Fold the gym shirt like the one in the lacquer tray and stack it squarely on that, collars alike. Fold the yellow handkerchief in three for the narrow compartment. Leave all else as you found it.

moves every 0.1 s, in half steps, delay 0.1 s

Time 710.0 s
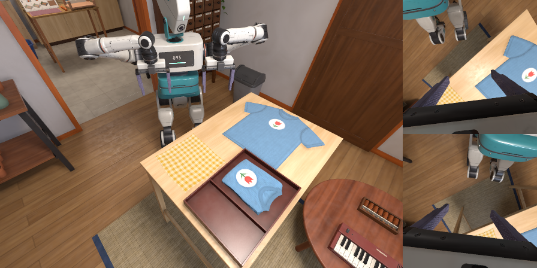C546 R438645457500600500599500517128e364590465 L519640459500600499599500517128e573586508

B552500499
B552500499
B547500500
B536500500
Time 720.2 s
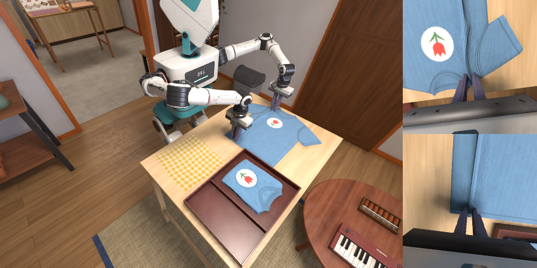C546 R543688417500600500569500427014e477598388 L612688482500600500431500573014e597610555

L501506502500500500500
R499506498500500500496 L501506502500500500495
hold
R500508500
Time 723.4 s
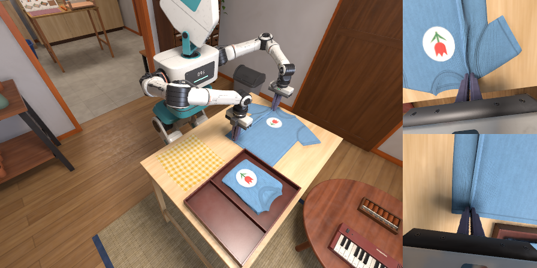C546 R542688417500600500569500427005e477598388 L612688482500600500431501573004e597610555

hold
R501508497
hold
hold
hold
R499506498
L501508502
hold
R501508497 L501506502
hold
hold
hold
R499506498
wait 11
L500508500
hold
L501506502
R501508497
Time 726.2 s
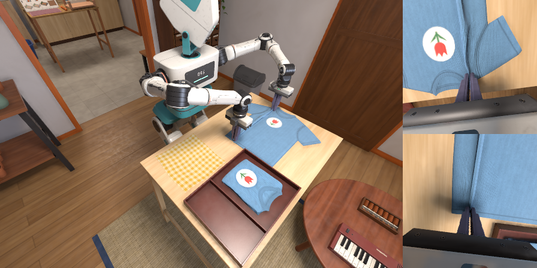C546 R542688417500600500569500427005e477598388 L612688482500600500431501573004e597610555

hold
R499506498
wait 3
R501504497 L503504501
R500500496 L503500501
R500496496 L503496501
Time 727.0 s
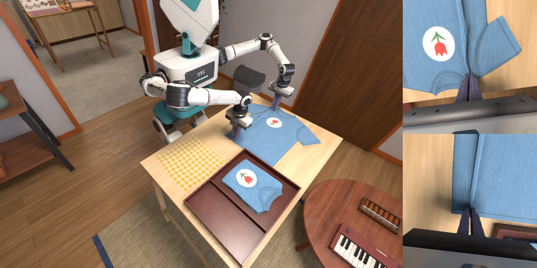C546 R542687417500600500569500427005e477598388 L612688482500600500431500573004e596610555

R500490496 L504490500
R502484495 L506484498
R504478494 L507478495499498498500
R507474491497500499500 L507472491
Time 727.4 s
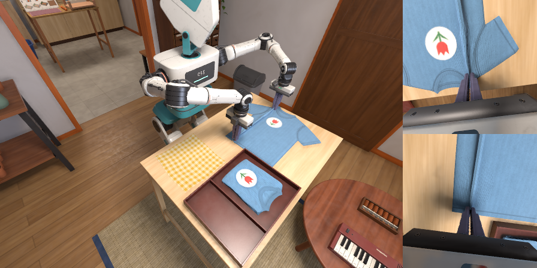C546 R543684416500600500569500427005e476596388 L613684482501600500431501572004e596610555

R512468487 L510468487497500499500
R515462483497500499500 L516464485
R517460483 L517460483499500496500
R517460483497500497500 L518458480499500496500
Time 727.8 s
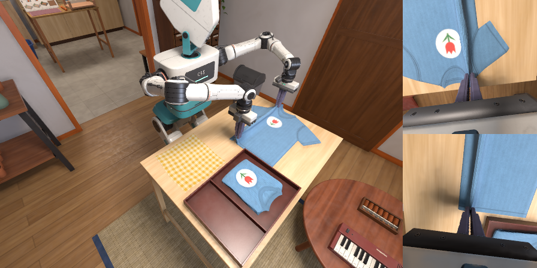C546 R546676413501600498569498427005e476594389 L616676478502600498431503572004e597607553

R519460482 L519460482
R519460482 L519462482497500499500
R518464480499500498500 L519464482497500497500
R516468481497500497500 L518466480
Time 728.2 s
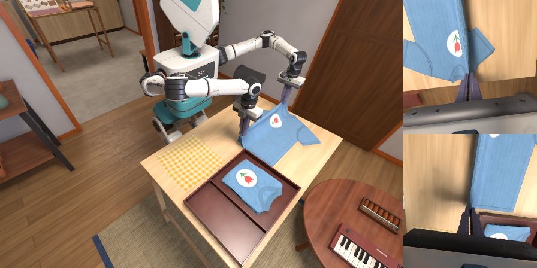C546 R550667408503600497569496427005e476591390 L620668474503600496431505572004e597604549

R517468483497500497500 L519468482499500496500
R519468482497500497500 L519470482499500496500e498480484
R520470479497500497500 L520470479497500497500
R520472479497500497500 L520470479497500497500
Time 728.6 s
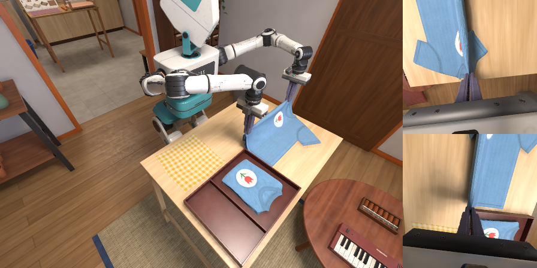C546 R554660404505600495569492428005e477589392 L624660470505600495431507572004e597600544

R520472479497500497500 L520470479496500495500
R520470479497500497500 L522470478
R521470477497500497500 L523472478497500497500
R523472476497500497500 L523474478497500497500
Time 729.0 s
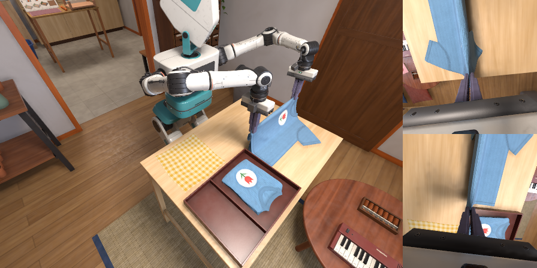C546 R559654399507599493568489428005e479589394 L629654465507599492432510572004e597598539

R523474476497500497500 L523472476497500497500
R523474476497500497500 L523472476499500496500
R521476477497500497500 L521476477498500494500
R514484486497500499500 L514486486
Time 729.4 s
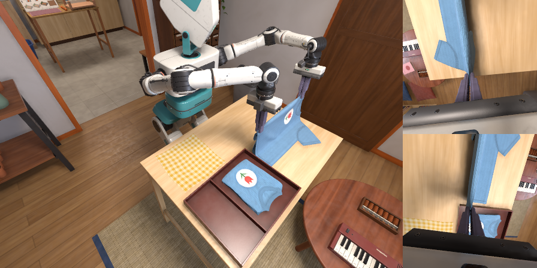C546 R563648394509599491568487428005e482588397 L634648460509599491432513572004e597595533

hold
hold
L500500500
hold
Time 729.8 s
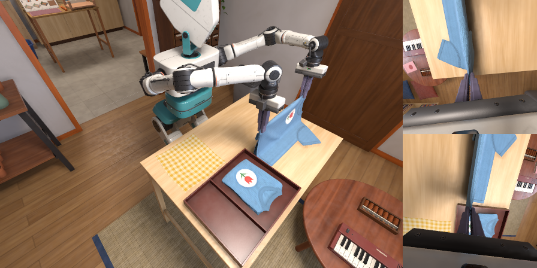C546 R564647394509599490568486428005e483588398 L635648459510599490432514572004e597595533

hold
hold
hold
hold
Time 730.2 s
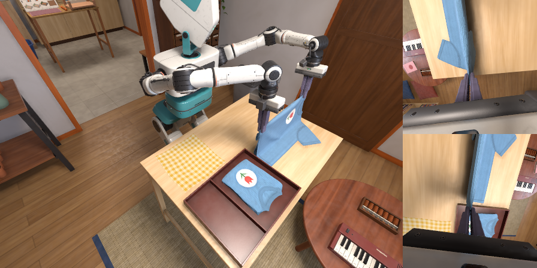C546 R564647394509599490568486428005e483588397 L635648459510599490432514572004e597595533

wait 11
R495508504 L496506506498500501500
R490516508497500499500 L491514510497500499500
R489518511497500497500 L489516511497500497500
R487516512497500497500 L490516513
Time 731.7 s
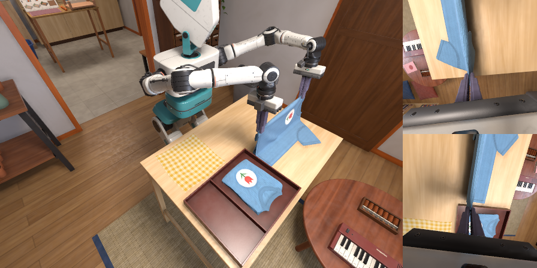C546 R563650395510599488568484428005e481588396 L633650461511599489432516572004e597597537

R487518512497500497500e483490494 L490518513497498499500
R488520513 L488520513497498499500
R486520514499500498500 L486518514497500497500e497506529
R486518514499500496500 L486518514
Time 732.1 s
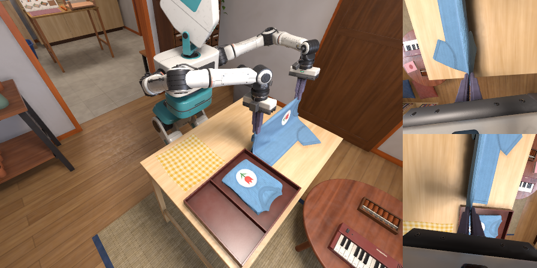C546 R560654398512598487568482429005e477587394 L630654464513598487432518571004e597599543

R486518514497500497500 L484520515497500499500
R484520515497500497500 L486522514495500498500
R483522517 L485522517
R483522517497500499500 L483522517497500497500
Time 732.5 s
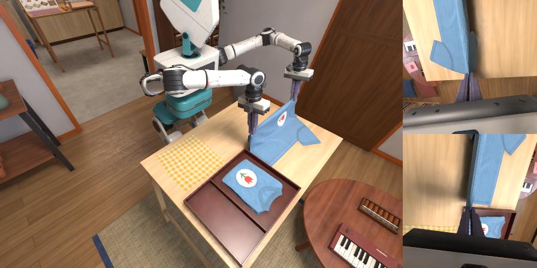C546 R556659402515598485567479429005e474586392 L627659467514598484432521571004e596602549

R483524517497500497500 L481522518497500497500
R481524518497500497500 L482524520497500497500
R481524518497500497500 L482524520497500497500
R482524520497500497500 L482524520497500497500
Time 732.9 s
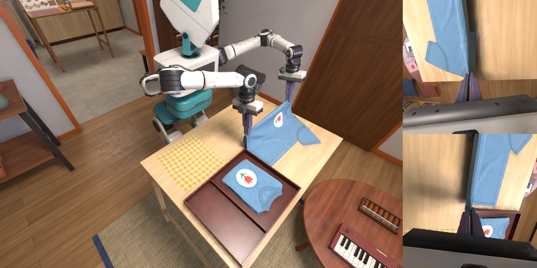C546 R553664406517597482567475430005e472585391 L623664471517597482433525570004e595606557

R480522521497500497500 L482522520497500497500
R480522521 L480522519497500497500
R481522518497500499500 L480524519497500497500
R481522518497500497500 L482524520
